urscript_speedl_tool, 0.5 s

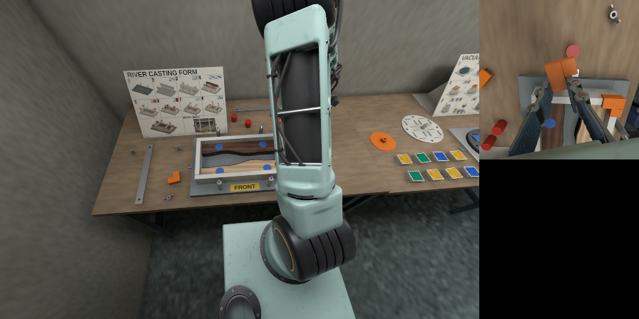R 249 589 491, 1 100 0, 38 -1 -92, 26. Base. Head -5 58. Camera 1553, 0 85 53, 100 0 0

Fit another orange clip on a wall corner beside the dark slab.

speedl(in_tool([-0.114, -0.132, 0.007, 0.00, 0.00, 0.57]), a=5)
rq_move(255)
set_base([0.000, 0.000, 0.000])
set_head([0.00, 0.00])
